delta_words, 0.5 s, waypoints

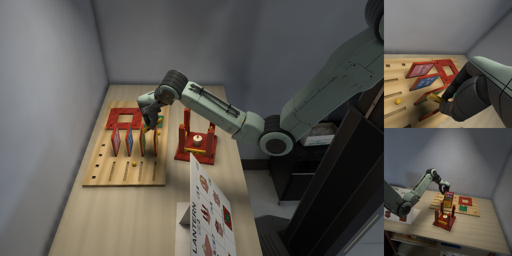R -135 651 765, -1 100 3, -64 -3 77, 0, tips 19 40 149, 23 62 150, 8 53 78, -13 50 69. Base. Camera 846, 2 66 75, 100 -3 0

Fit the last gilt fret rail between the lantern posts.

R right 71 up 22 away 47 cw 22 tipright 1t502509498i500497498m500500500r500501500 B500500500
